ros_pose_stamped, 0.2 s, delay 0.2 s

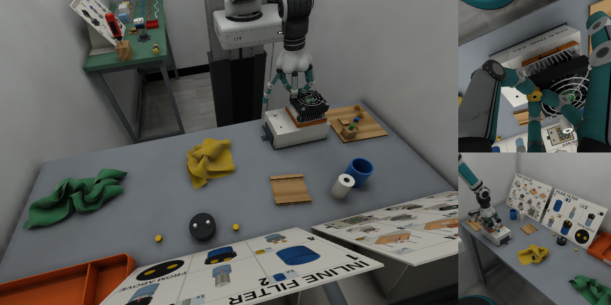R 420 78 150, 11 11 -99, 95 28 14, 14, tips 0 -14 131, 93 -30 143, 9 12 133, -9 13 133, -91 -30 144. Base. Camera 979 -234 578, -64 9 -76, 20 98 -6
pose: {position: {x: 0.4202, y: 0.0781, z: 0.1499}, orientation: {x: 0.597, y: 0.798, z: 0.078, w: 0.013}}
gripper: {position: 0.0143}
thumb: {thumb_x: 0.0000, thumb_y: -0.0141, thumb_z: 0.1308}
index: {index_x: 0.0933, index_y: -0.0300, index_z: 0.1427}
middle: {middle_x: 0.0092, middle_y: 0.0123, middle_z: 0.1331}
ring: {ring_x: -0.0094, ring_y: 0.0129, ring_z: 0.1329}
little: {little_x: -0.0910, little_y: -0.0297, little_z: 0.1444}
base: {forward: 0.0000, left: 0.0000, turn_left: 0.000}

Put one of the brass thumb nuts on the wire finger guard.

pose: {position: {x: 0.4219, y: 0.0788, z: 0.1509}, orientation: {x: 0.881, y: 0.451, z: 0.137, w: -0.047}}
gripper: {position: 0.0004}
thumb: {thumb_x: 0.0000, thumb_y: -0.0081, thumb_z: 0.1279}
index: {index_x: 0.0904, index_y: -0.0293, index_z: 0.1451}
middle: {middle_x: 0.0053, middle_y: 0.0077, middle_z: 0.1291}
ring: {ring_x: -0.0056, ring_y: 0.0088, ring_z: 0.1294}
little: {little_x: -0.0900, little_y: -0.0294, little_z: 0.1450}
base: {forward: 0.0002, left: -0.0001, turn_left: 0.000}
